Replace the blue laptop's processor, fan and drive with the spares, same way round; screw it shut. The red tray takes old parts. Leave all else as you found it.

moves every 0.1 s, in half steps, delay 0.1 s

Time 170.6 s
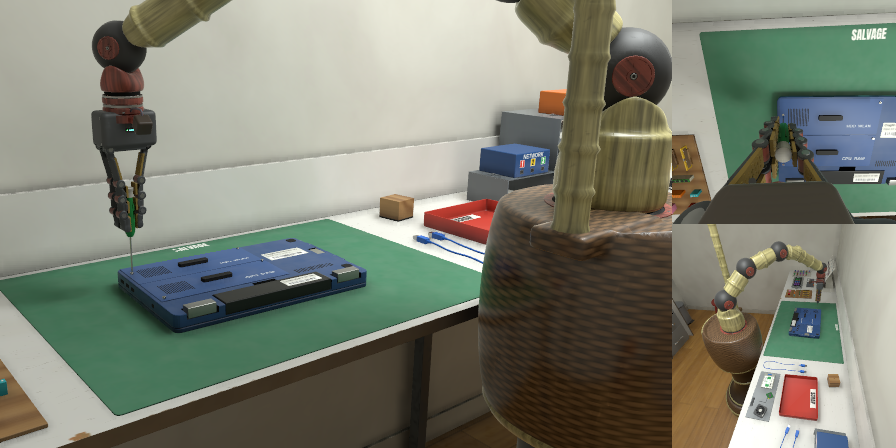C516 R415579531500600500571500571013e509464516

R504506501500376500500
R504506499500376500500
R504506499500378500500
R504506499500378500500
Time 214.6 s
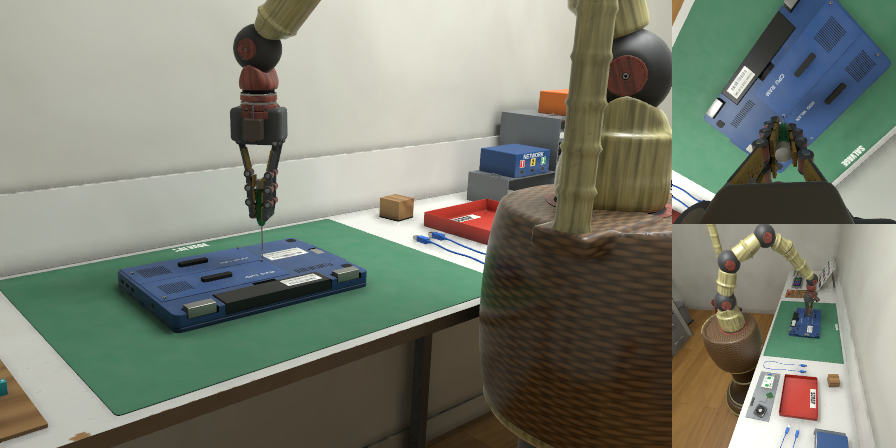C516 R468579552501600500400501508013e539437526

R504504499500386500500
R504504499500388500500
R503504497500394502500
R504504499500432502500
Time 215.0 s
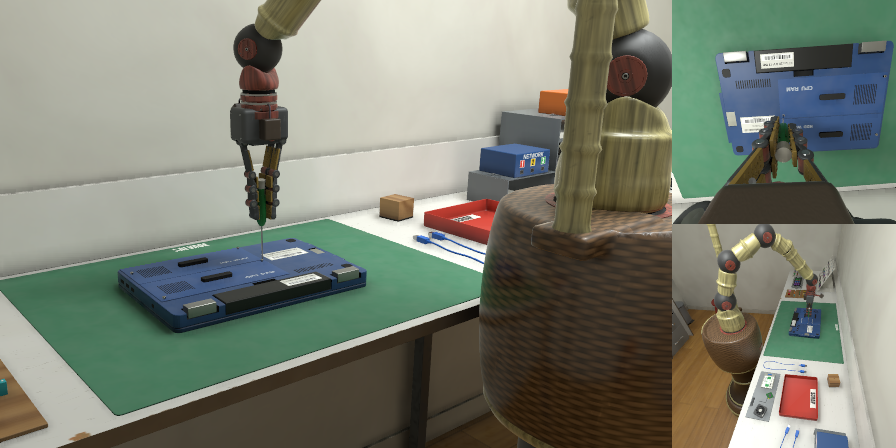C516 R468579552501600500425500434013e539437526

R504504499500472502500
hold
hold
hold
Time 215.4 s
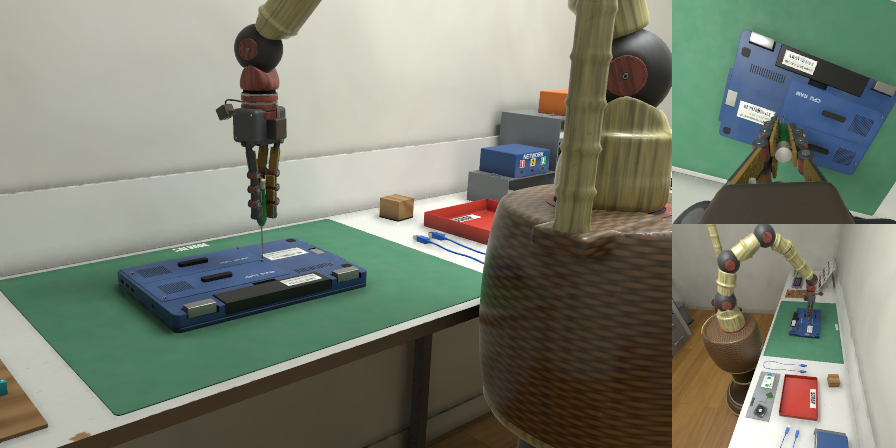C516 R468579552500600500448500415013e539437525

R504486499
R507468503500502500500
R518440523500514500500
R533428546500532500500
R550436575500560500500
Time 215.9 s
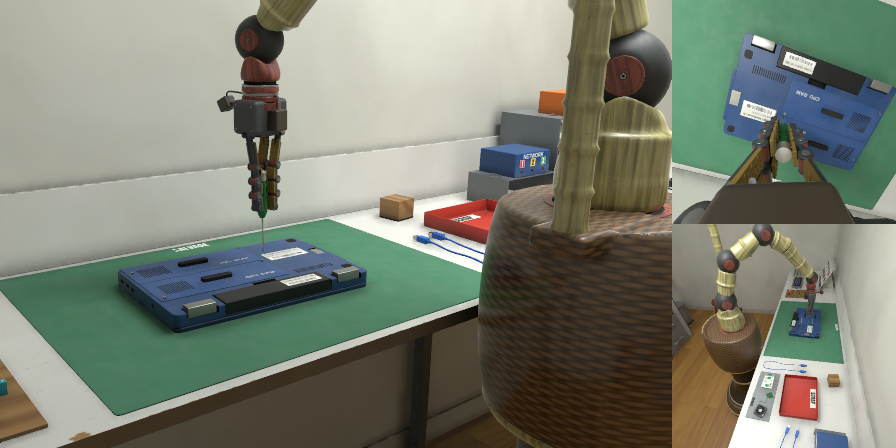C516 R469573553500600500445500417013e542434525

R563456594500586500500
R568472607500602500500
R569480611501610498500
R571488611501614498500
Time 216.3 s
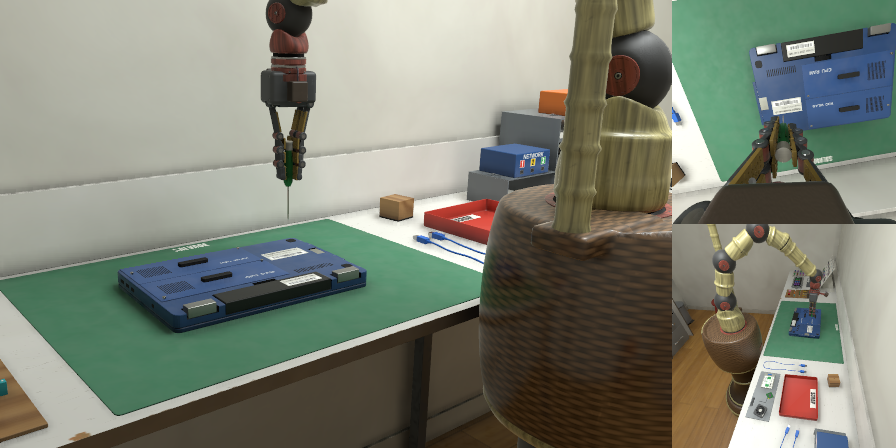C516 R481564572499600499409499458013e552428531

R571492611501614498500
R573494612501614498500
R574494614501614498500
R573494612503614497500
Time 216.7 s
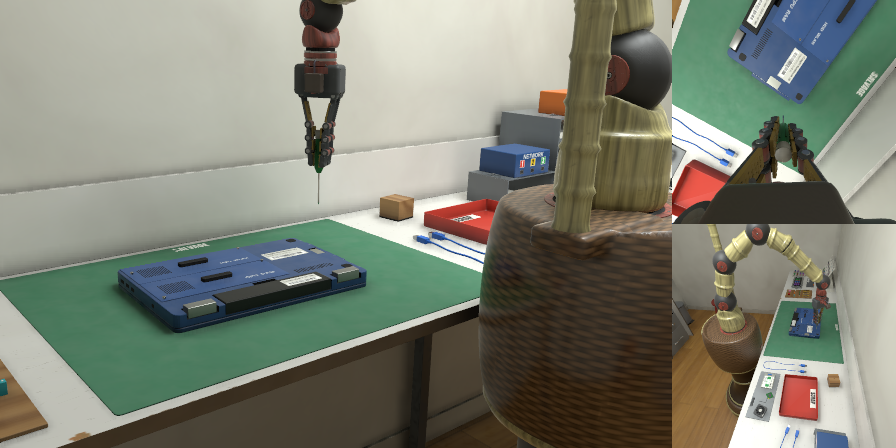C516 R493562592499600499404500528013e558429541

R573494612503614497500
R571494613501614498500
R573496612502614500500
R574496614502614500500
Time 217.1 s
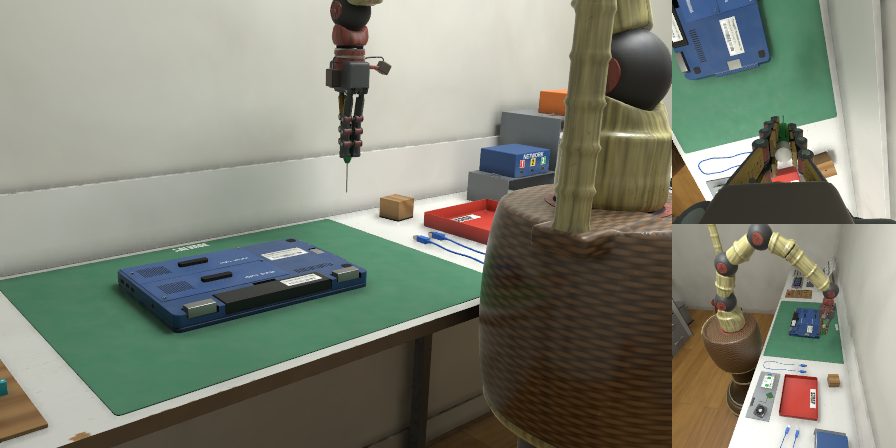C516 R509561618500600499465501594013e564431552

R573496612501614498500
R571496613501614498500
R571502611501612498500
R570510609504608499500
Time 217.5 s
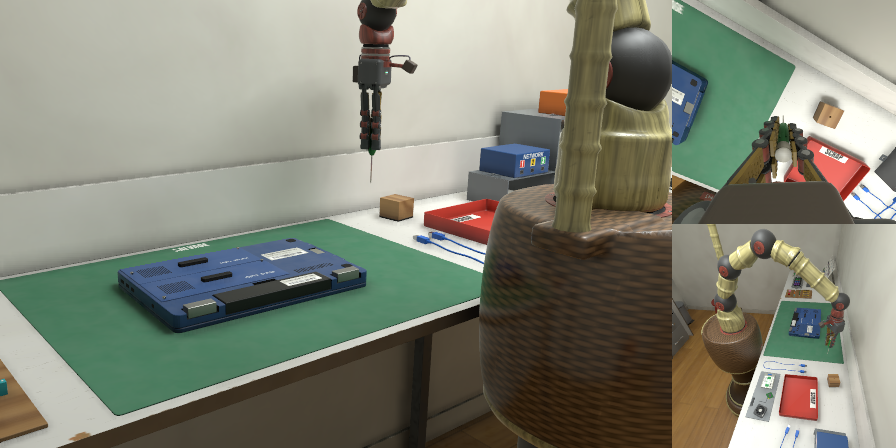C516 R524561642500600499545501589013e569437565

R567518604502600500500
R557530587502576500500
R544540566501548498500
R525540535503524497500
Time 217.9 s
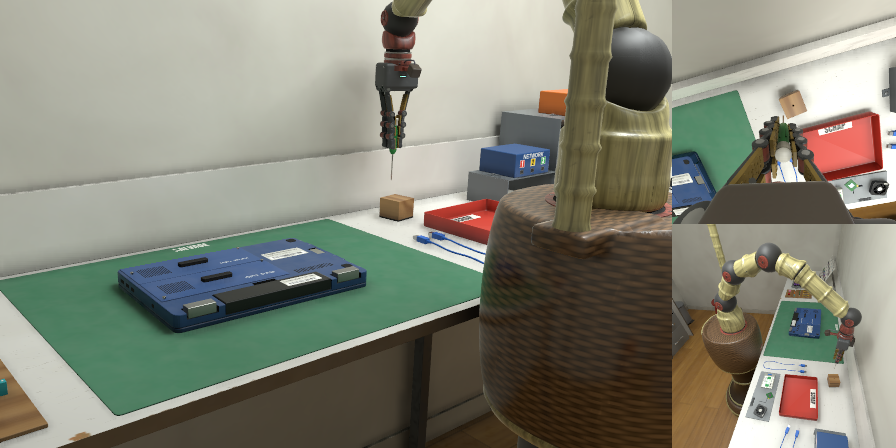C516 R538565664499600499592501540013e574446578

R507528513504510499500
R500512498
hold
hold
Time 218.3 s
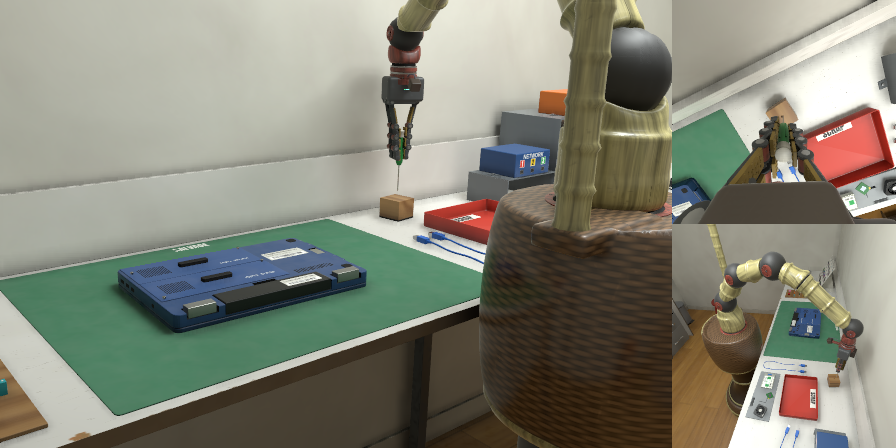C516 R541572669500600500596500529013e574452583

hold
R498498499
hold
hold
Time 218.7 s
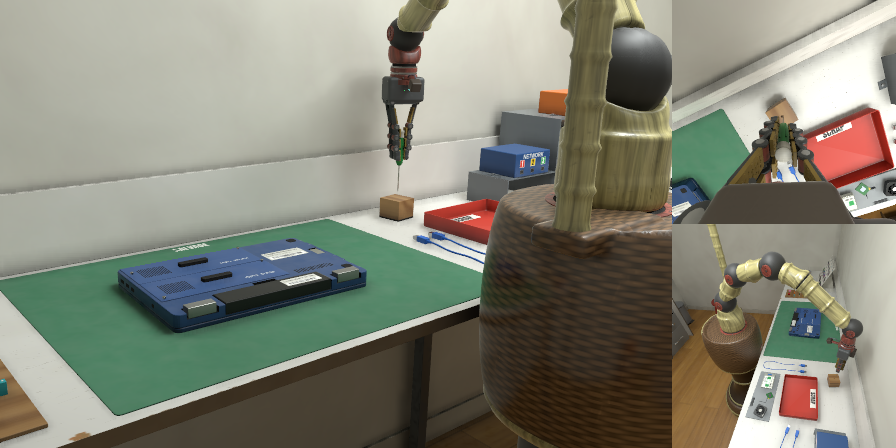C516 R541572669500600500596500529013e574452583

hold
hold
hold
R497496495
hold
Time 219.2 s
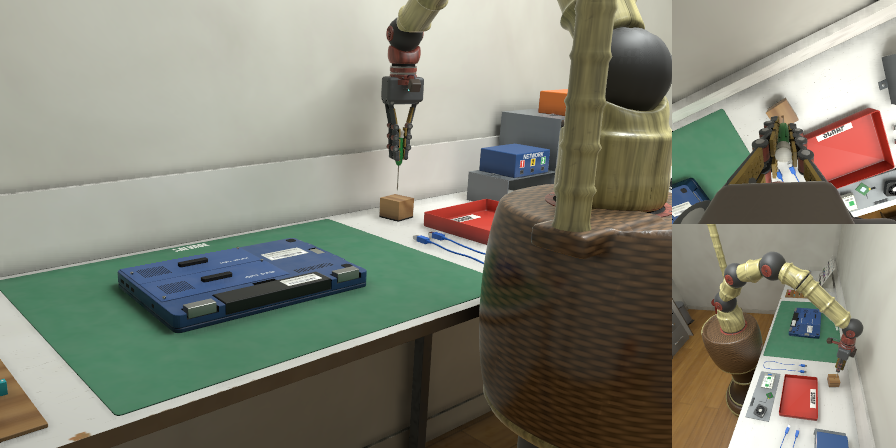C516 R541572669500600500596500529013e574452583

hold
hold
R500504490
R500512484
R500518484
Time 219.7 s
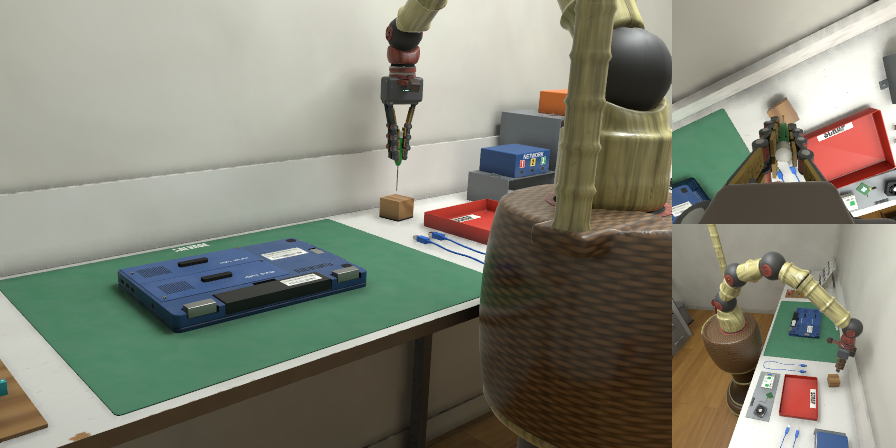C516 R540572669500600500596500529013e574452583

R500518492
R501526496
R500534498
R499540496
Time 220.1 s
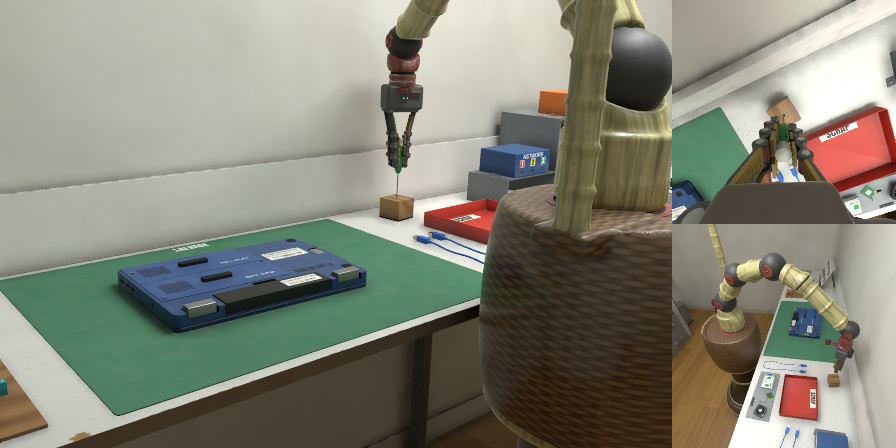C516 R540577667500600500596500529013e573453583

R499540496
R501530496
R501518496
R501506496
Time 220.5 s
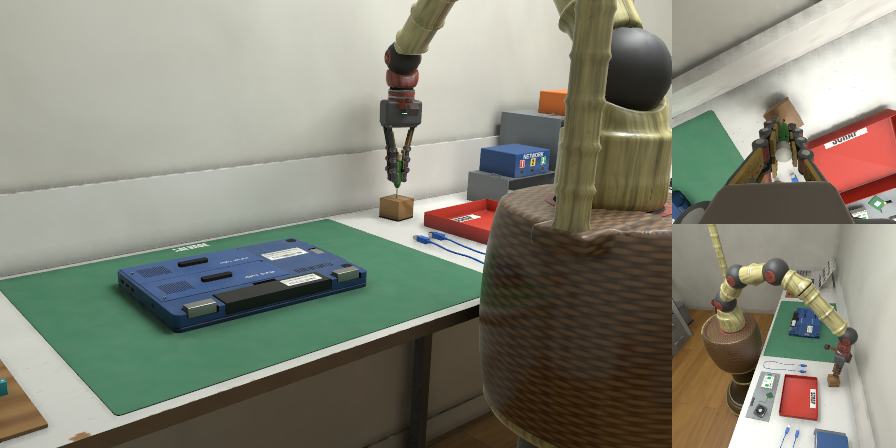C516 R540586667500600500596500529013e572458585

hold
R500496498
hold
hold
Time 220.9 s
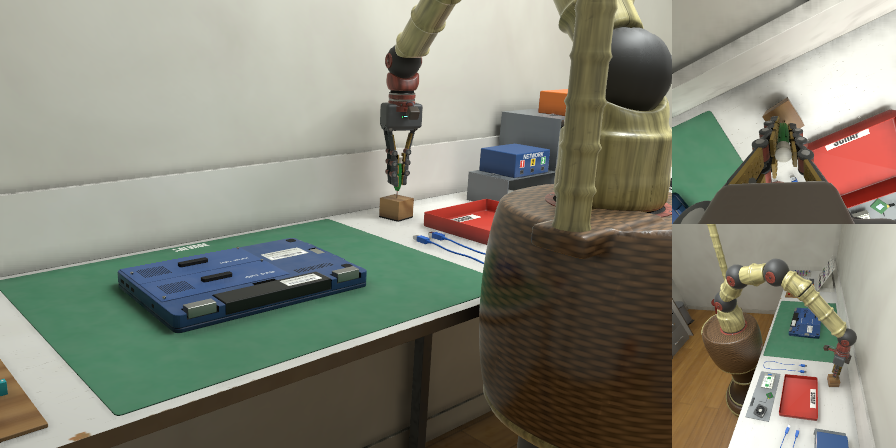C516 R540587667500600500596500529013e572458586

hold
R500498498500500500517
hold
hold
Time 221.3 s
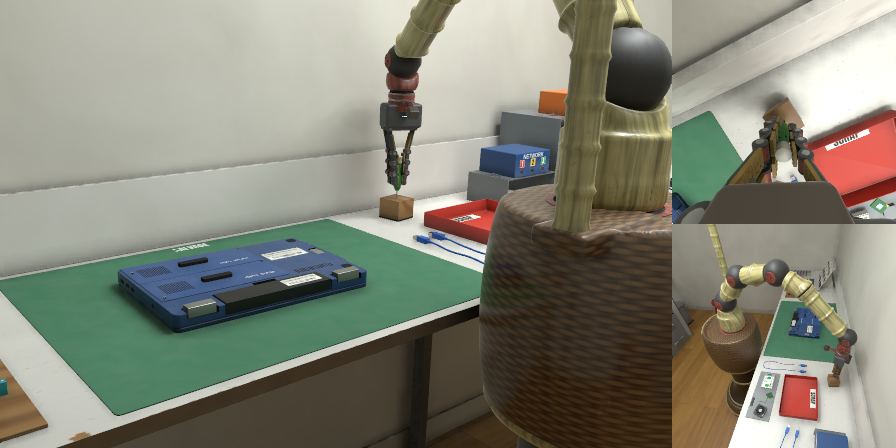C516 R540587667500600500596500529013e572458586

hold
hold
R501496496
hold
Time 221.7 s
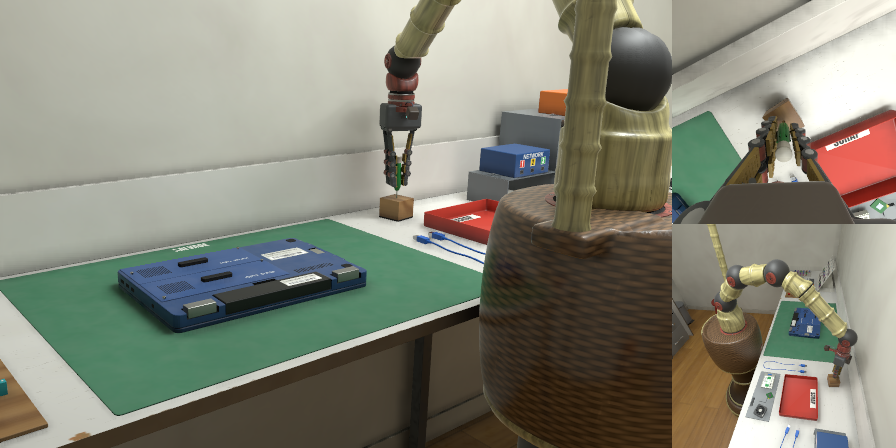C516 R540587667500600500596500529024e572459586

hold
hold
R500496498
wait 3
R500480498500500500536
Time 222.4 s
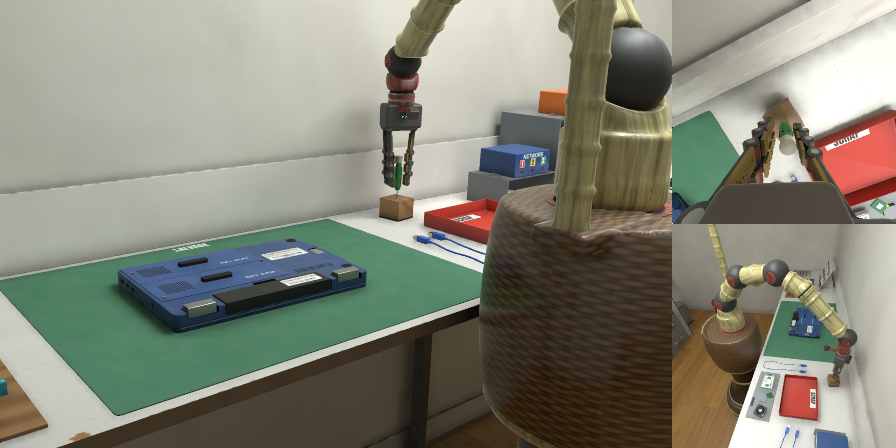C516 R540587667500600500596500529030e572458586

R500460498
R500430498
R501410496
R499400496
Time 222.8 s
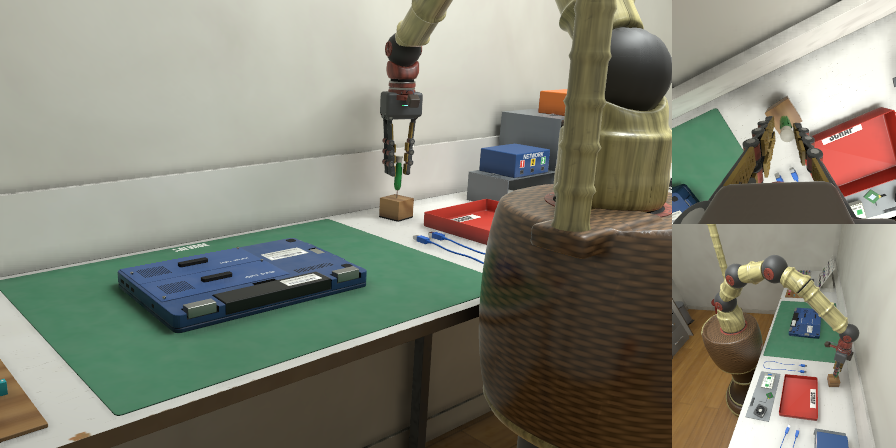C516 R540578667500600500596500529031e573455584

R495404489
R480422468500498500500
R462442441
R445466414500496500500
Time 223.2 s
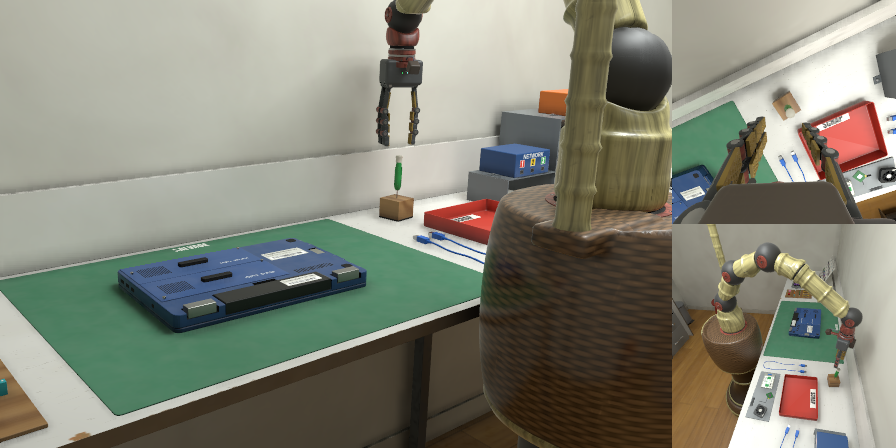C516 R538560663500600500595500530063e574444577

R436484400500494500500
R432502391498492499500
R432510391498492500500
R429518387498492500500
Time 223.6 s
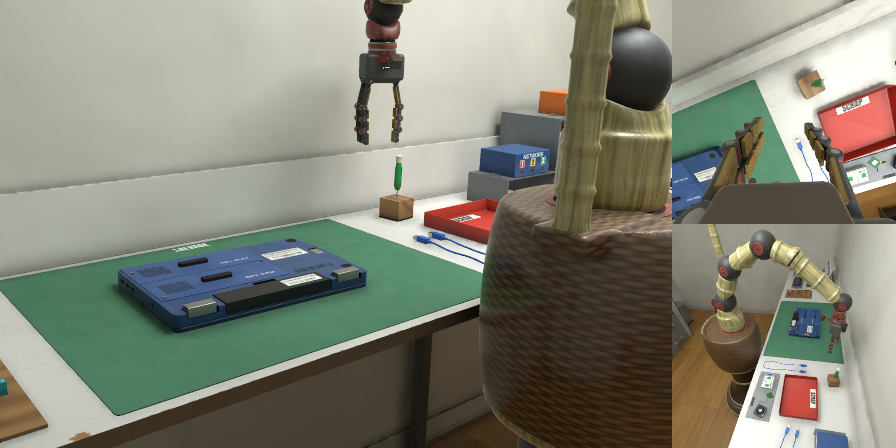C516 R524558642500600500594500534066e570436565

R429518387500492500500
R428520385498492500500
R430520385499492502500
R430522385499490502500
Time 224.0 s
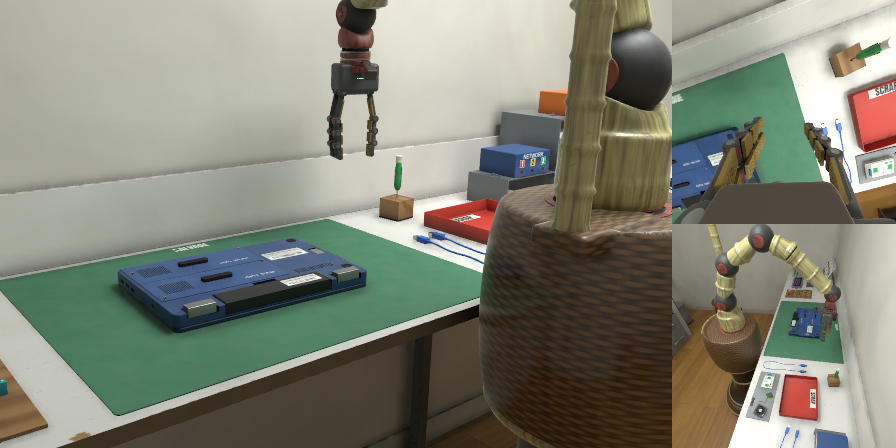C516 R509563619500600501592499540066e564432554

R431522387498490500500
R429522389498492500500
R429522389498492500500
R431522387499492502500
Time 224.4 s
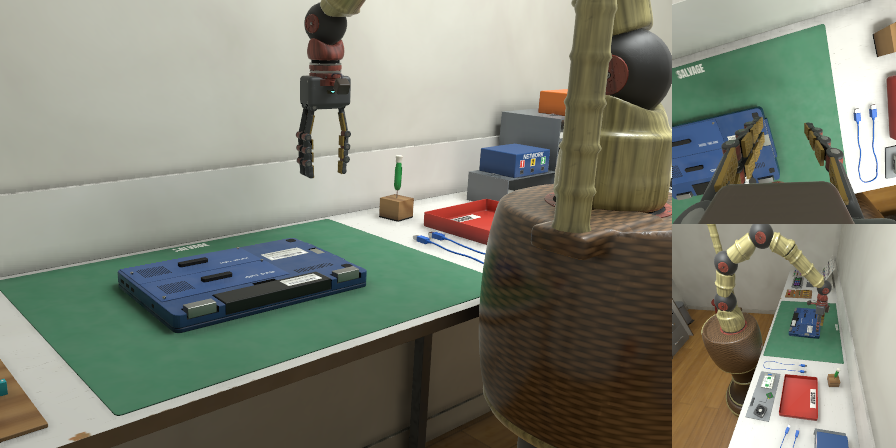C516 R496568598501600501589499545066e556432544

R431520387499490502500
R431520387499490502500
R429520389499492502500
R429522389499492502500
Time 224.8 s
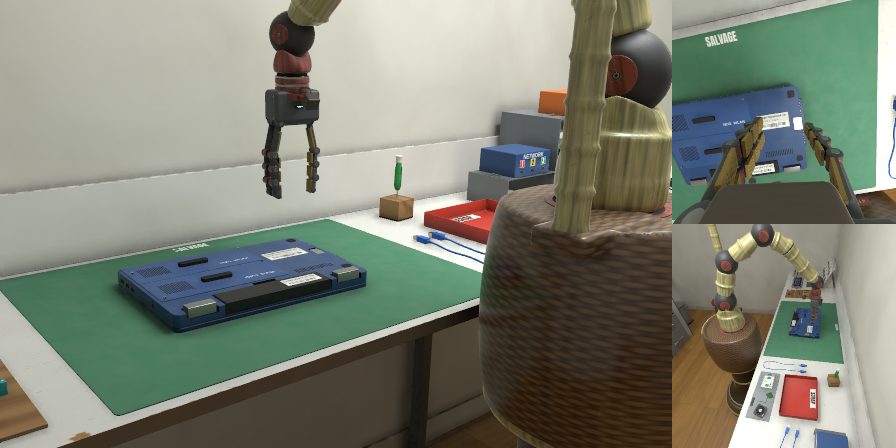C516 R479573571500600501586499551066e548433534

R429524389498492500500
R430526391498492500500
R432530395499492502500
R438534401499492502500
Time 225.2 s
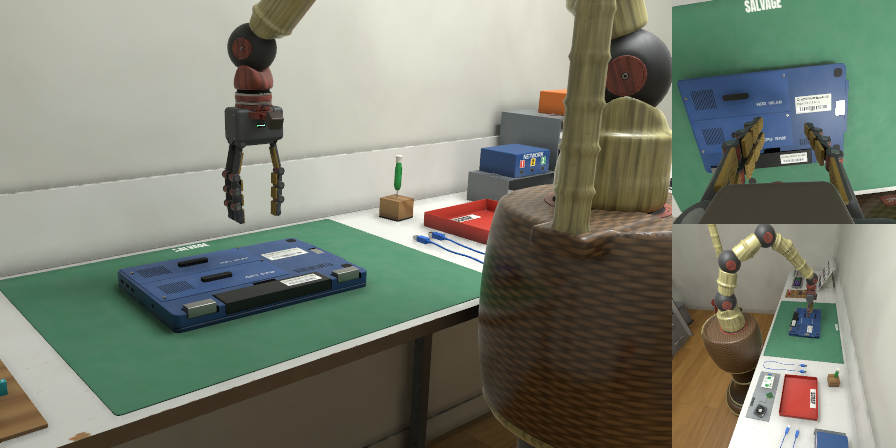C516 R464579548501600501583499556066e538437525

R444540410499492502500
R454548426
R465552447
R481542472
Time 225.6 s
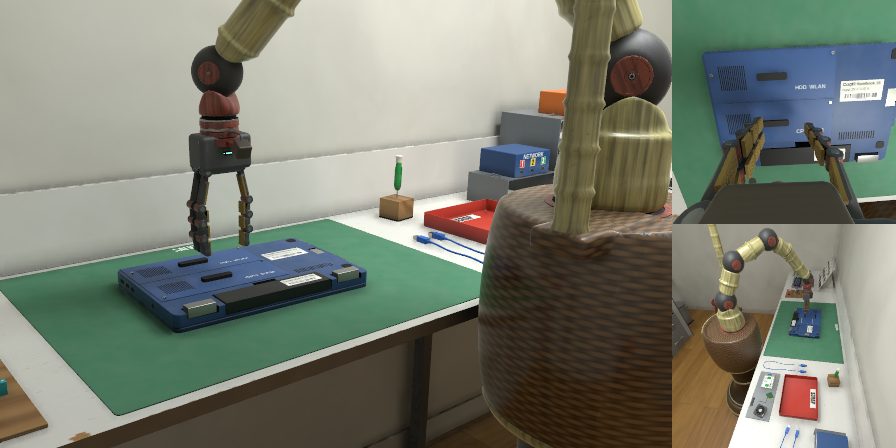C516 R453589530501600501580499559066e528445516

R493528489
R500512498
hold
hold
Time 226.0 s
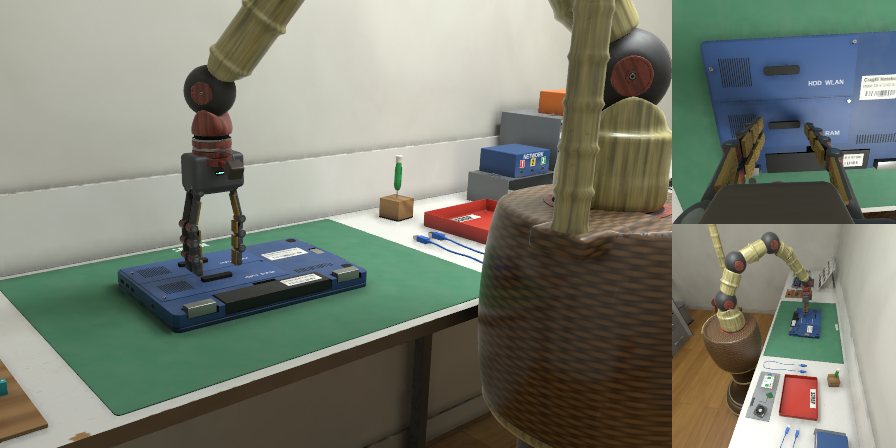C516 R451595527500600500580500559066e524450515

hold
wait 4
R504496501
R507496503
hold
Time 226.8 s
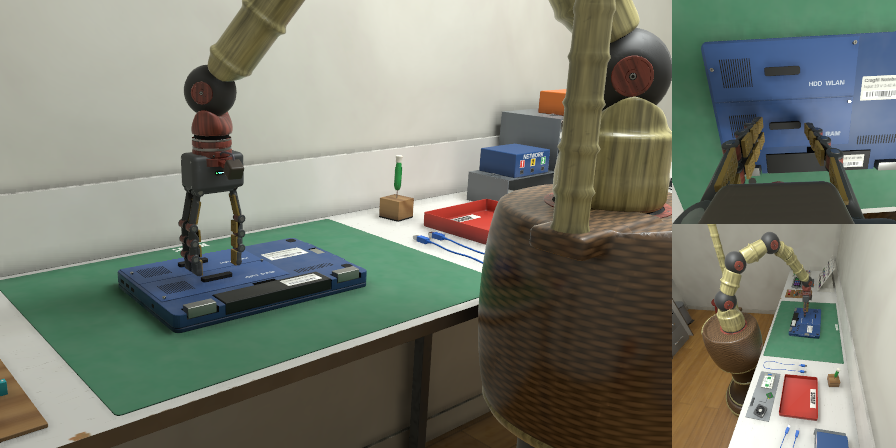C516 R451595528500600500580500559066e524450515

hold
hold
R504508501
R504518501
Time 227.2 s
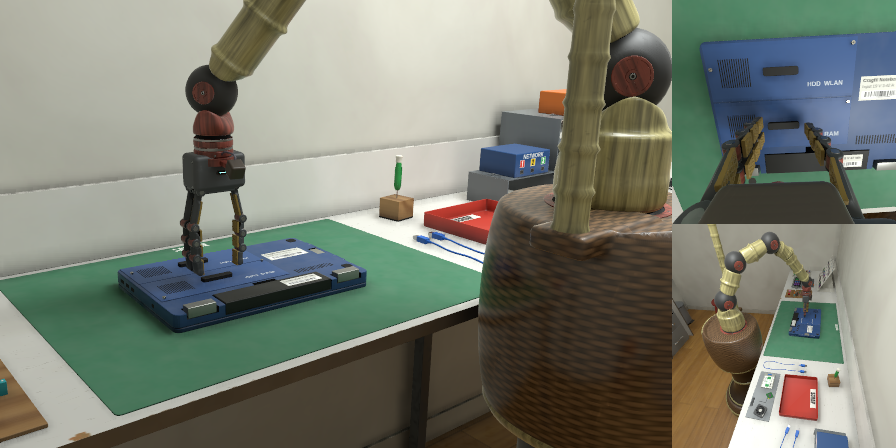C516 R451595528500600500580500559066e524450515

R504520501
R502512500
R504504499
hold
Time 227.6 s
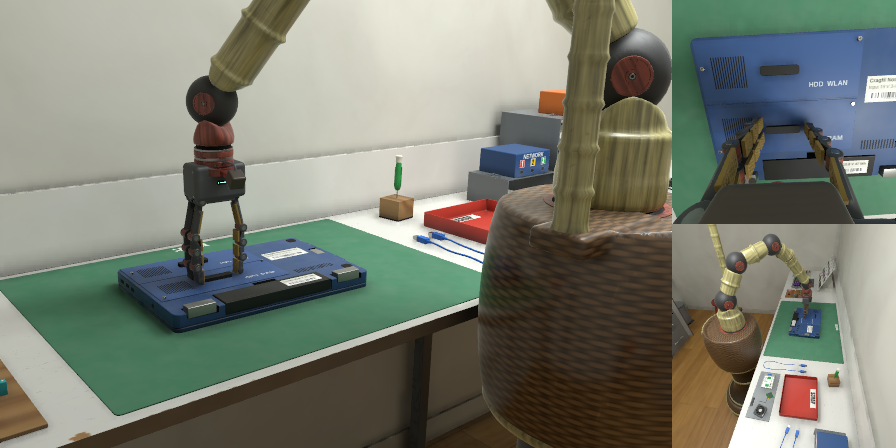C516 R452599528500600500580500559066e522452516

hold
hold
R502496500500500500474
hold
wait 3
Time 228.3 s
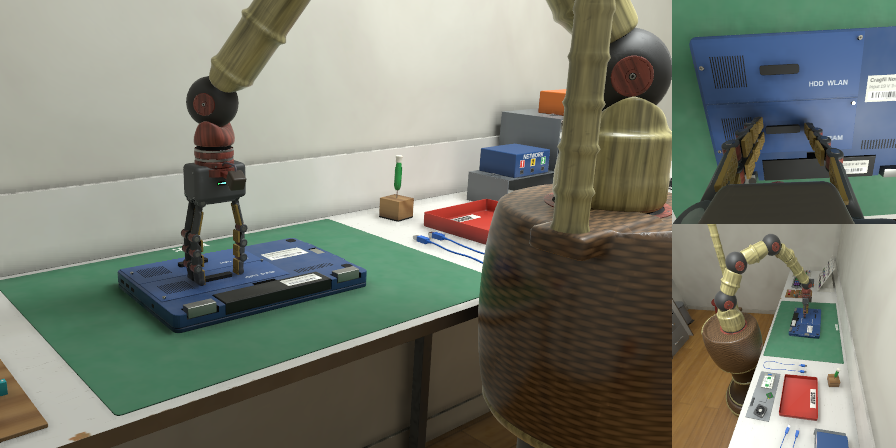C516 R452599528500600500580500559066e522452516

hold
hold
hold
hold
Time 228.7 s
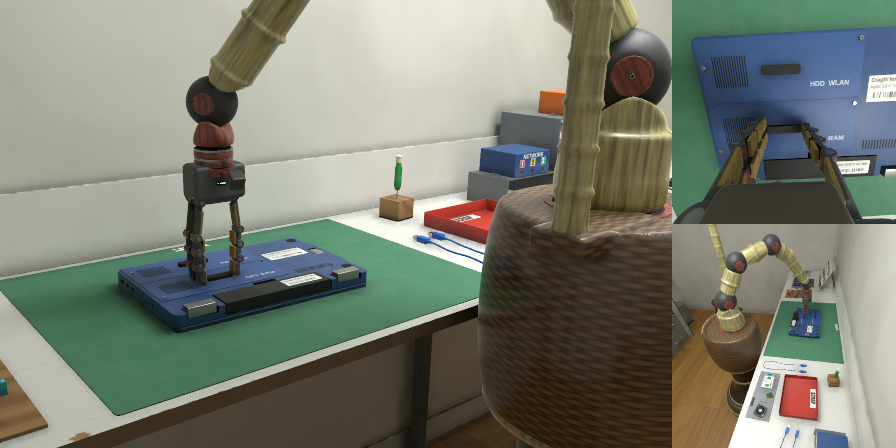C516 R451599528500600500580500559055e522452515

hold
hold
hold
hold
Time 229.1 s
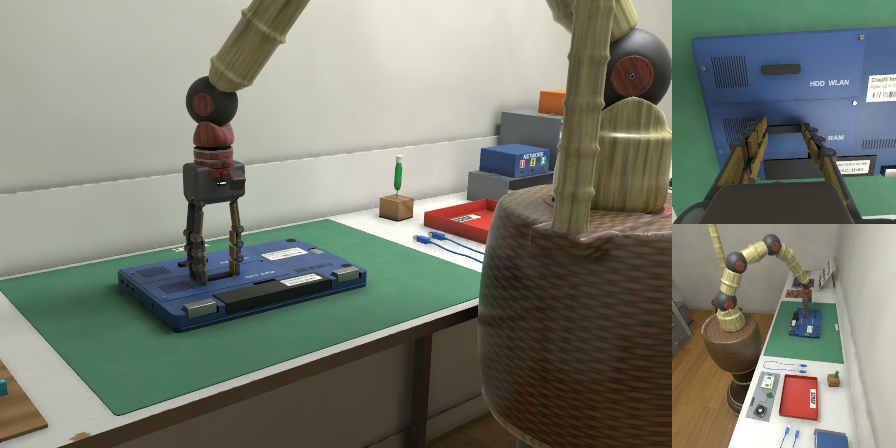C516 R451599528500600500580500559054e522452515

hold
R504494501
R502490500
R502486500
R502480500
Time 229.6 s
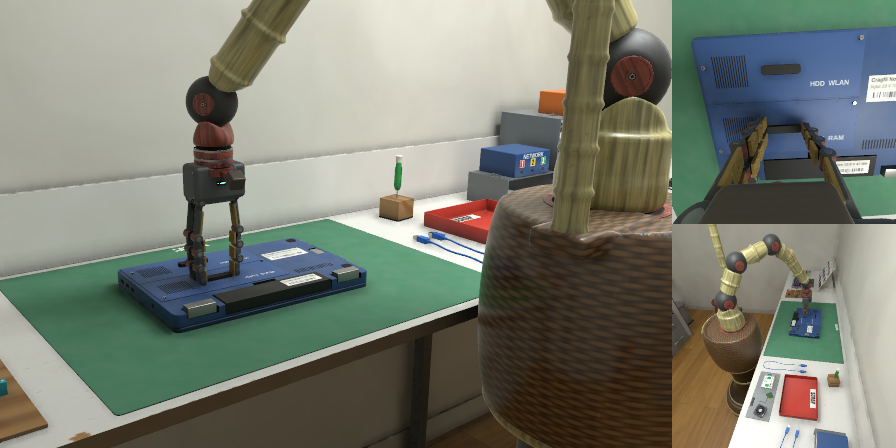C516 R451599528500600500580500559054e522452515

R502476500
R504484499
R502488500
hold
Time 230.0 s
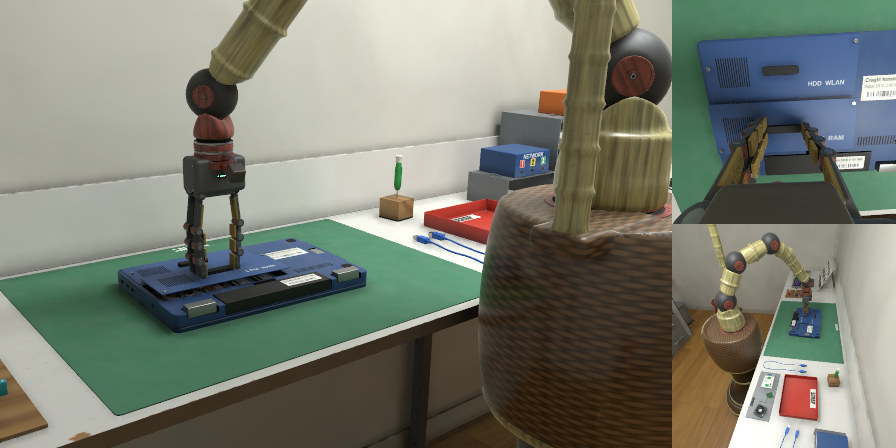C516 R452596528500600500580500559054e523450515

hold
hold
R505482497
R510468489
R527460465
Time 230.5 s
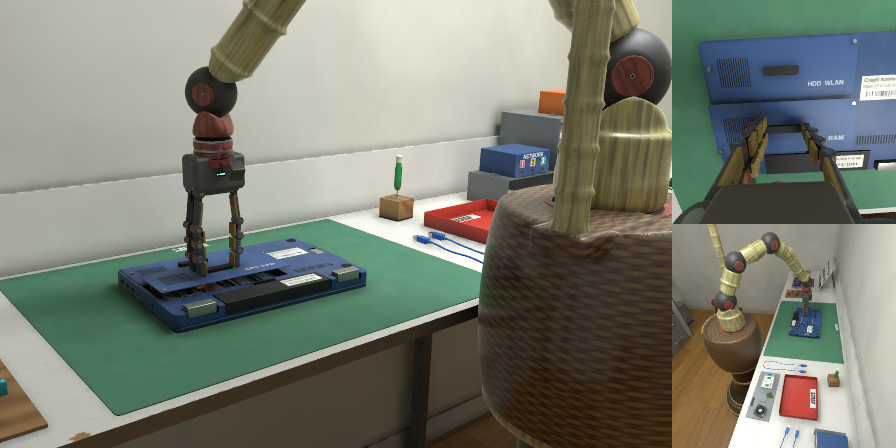C516 R452595528500600500580500559054e524450515

R549466437
R569476410
R578488396
R578500396
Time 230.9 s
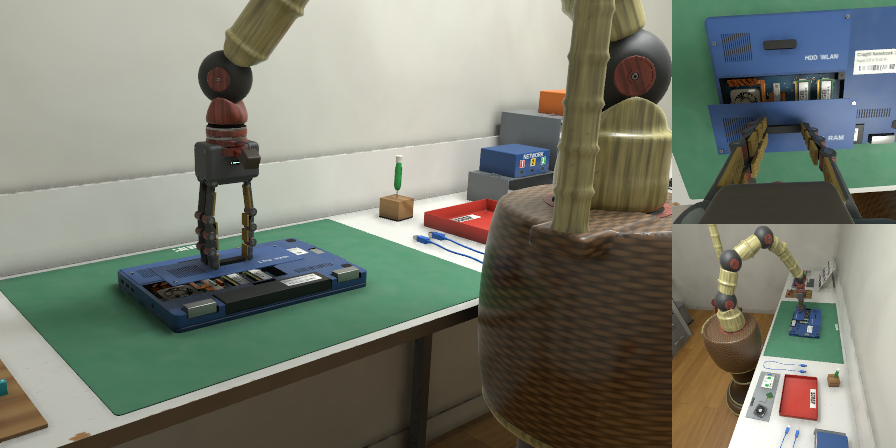C516 R460588516499600501580500559054e531441508

R573510407
R554524432
R535538457
R518556479
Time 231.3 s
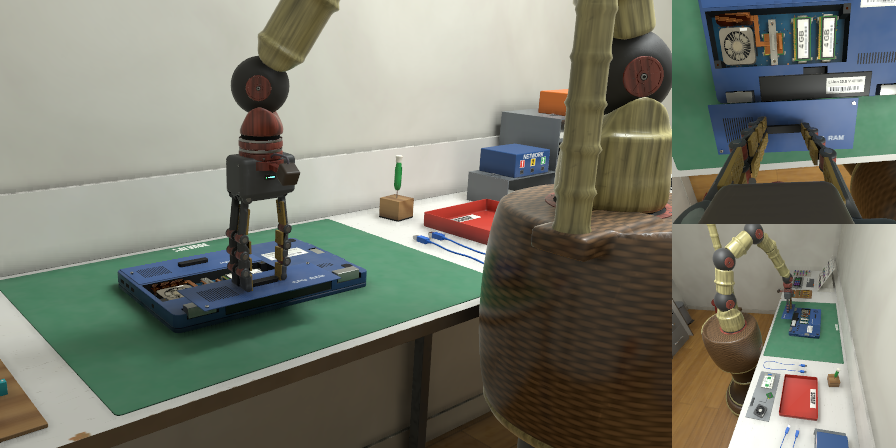C516 R474591497499600501580500559054e537437499

R507566494
R504556499
R502532500
R504512499
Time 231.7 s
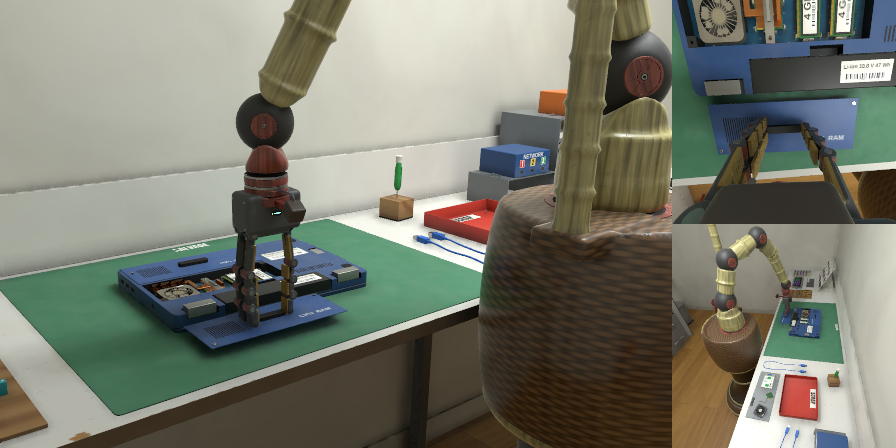C516 R476604494501600500581499559054e531445497

hold
hold
hold
hold
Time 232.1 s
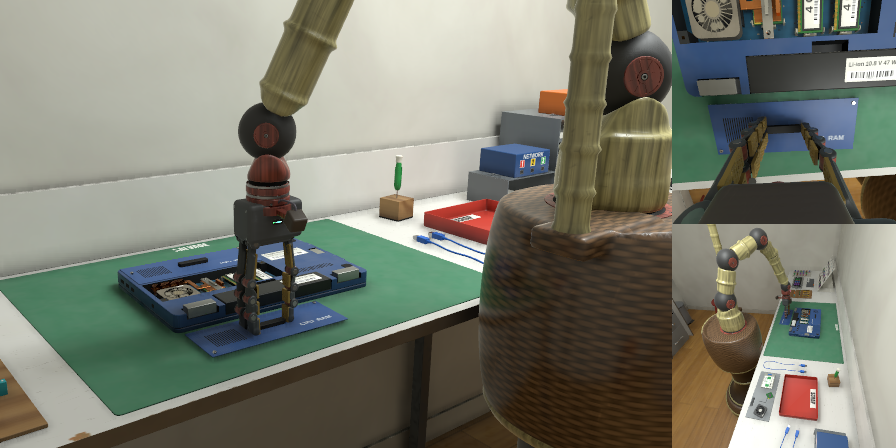C516 R477606494500600500580500559054e530446497

hold
hold
R504496499500500500510
hold
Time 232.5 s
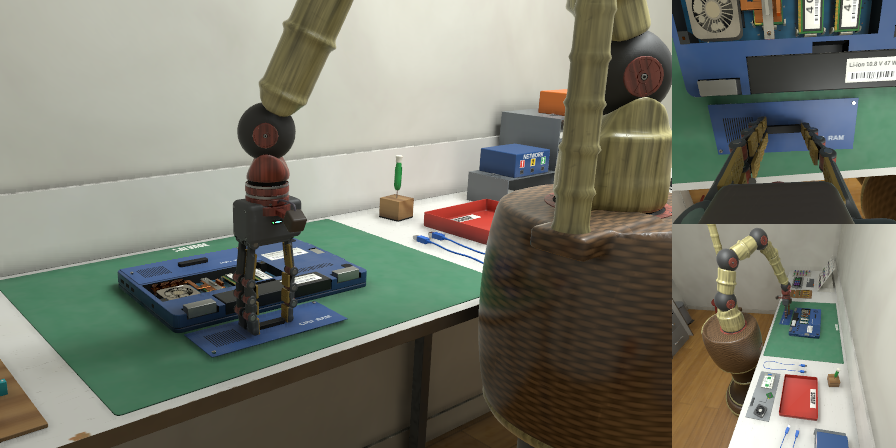C516 R476606494500600500580500559054e530446497

R502496500
hold
hold
hold
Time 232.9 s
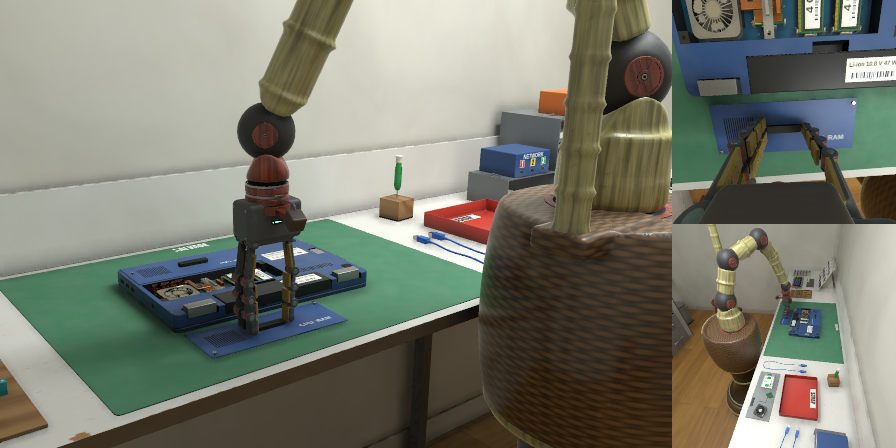C516 R476605494500600500580500559060e530446497

hold
hold
R502480500500500500466
R502460500
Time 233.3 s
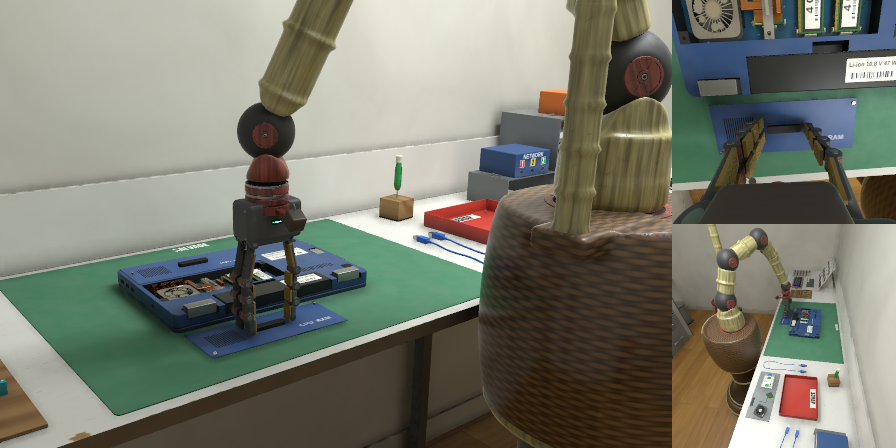C516 R476605494500600500580500559064e530446497

R500438502500496500500
R497432507500488500500
R478442528500458500500
R456462551500424500500
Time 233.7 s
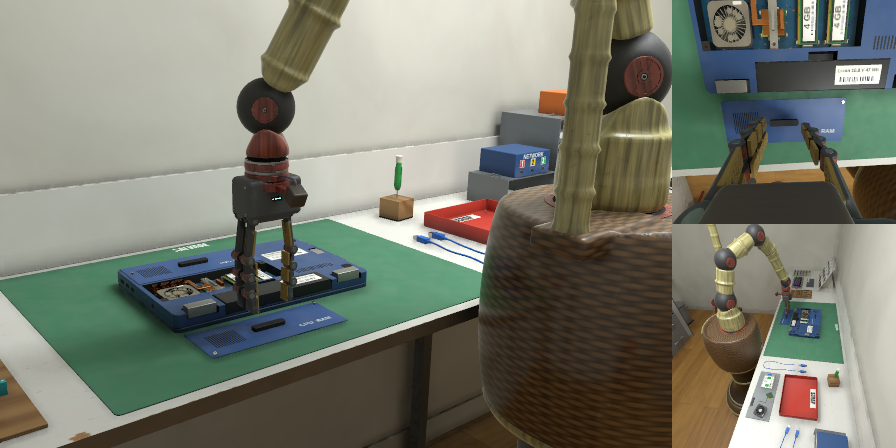C516 R476595495500600500578500562052e536439498

R442480567500400498500
R436490570500390500500
R438496570500386500500
R442496569500386502500
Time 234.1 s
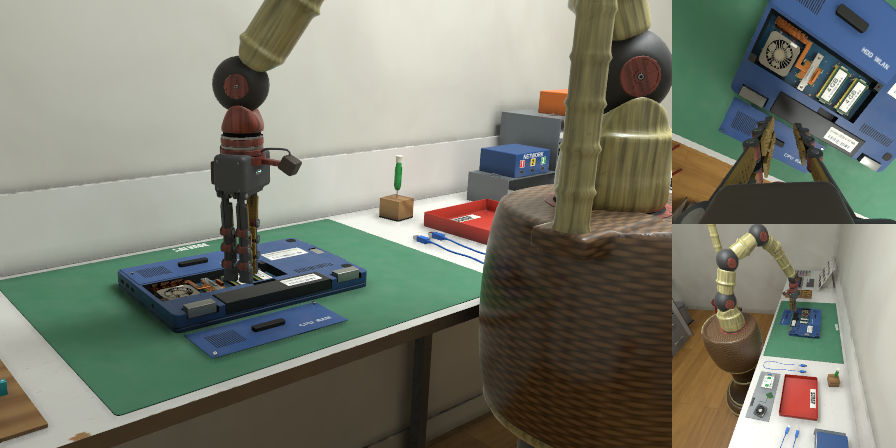C516 R465590507500600500525500597030e532441504

R444500566500392502500
R449506561500406502500
R465512543500438500500
R479514525500470502500
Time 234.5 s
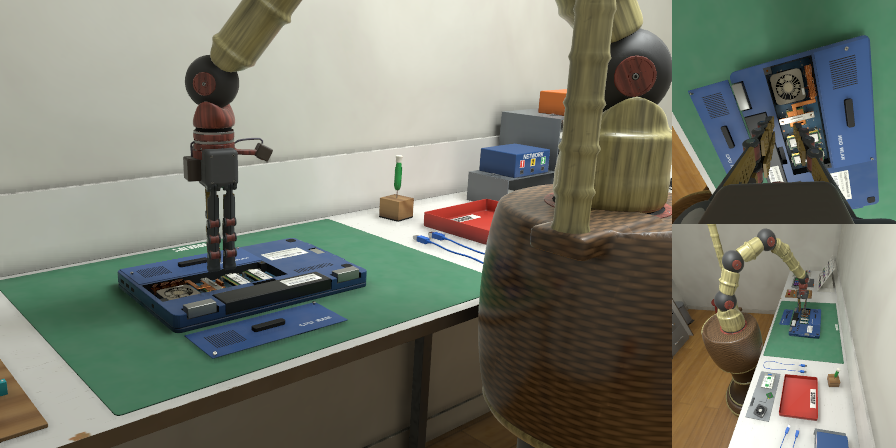C516 R452591521501600499451501587030e525447512

hold
R502500501
hold
hold
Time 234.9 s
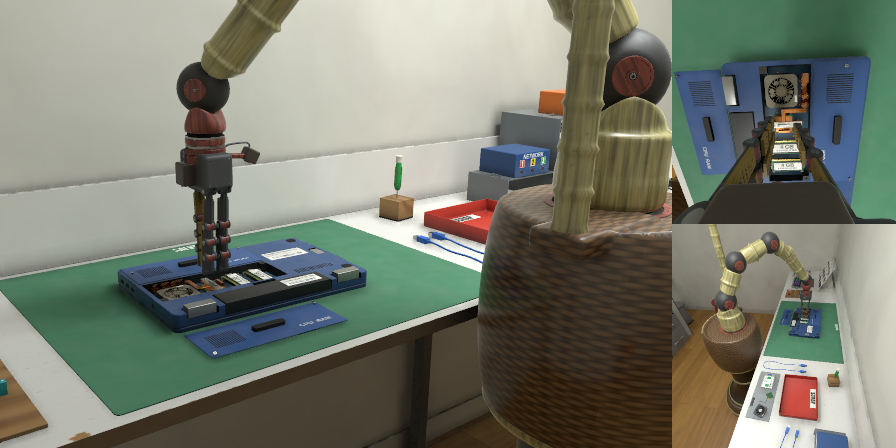C516 R449593524500600499440501580030e523450513

hold
hold
hold
hold
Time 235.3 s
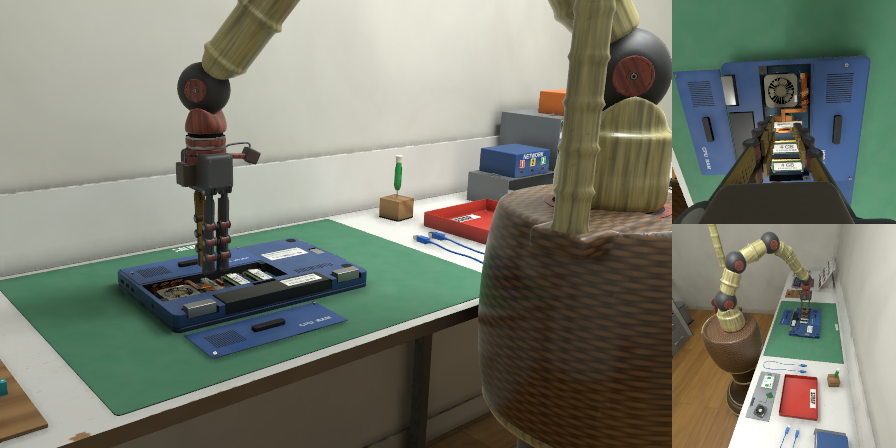C516 R449594524500600500440500580030e523450513

R501506498
R500516498
R500526498
R500526498
R502522500
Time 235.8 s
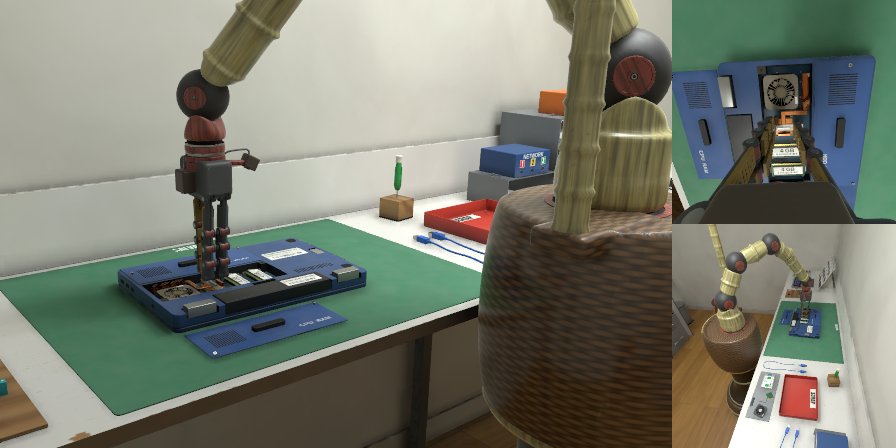C516 R449597524500600500440500580030e521452514

R504512499
hold
hold
R504500499500500500470
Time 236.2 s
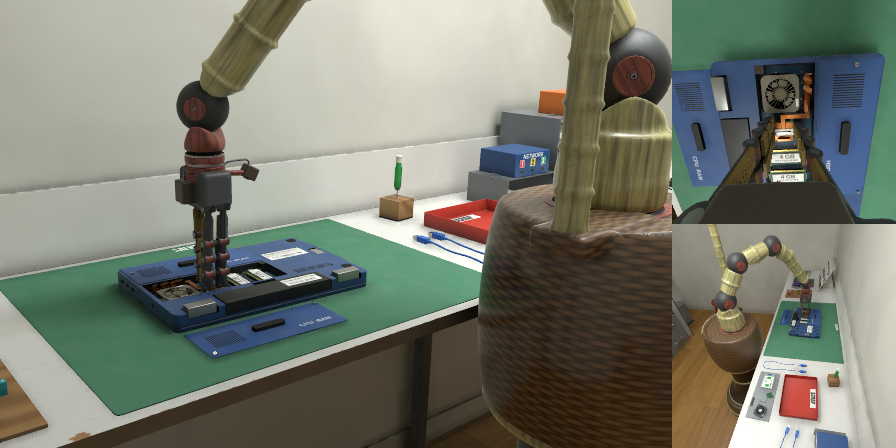C516 R449600524500600500440500580030e520454514

hold
hold
hold
hold
hold
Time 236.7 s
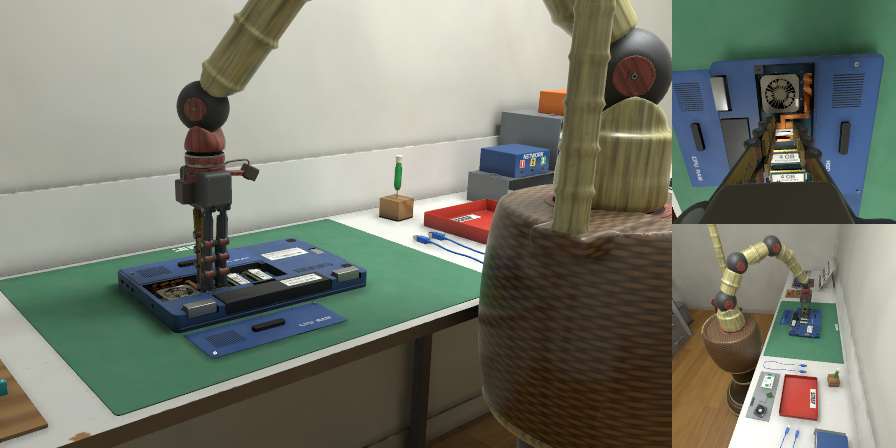C516 R449601524500600500440500580026e520454514

hold
hold
hold
hold
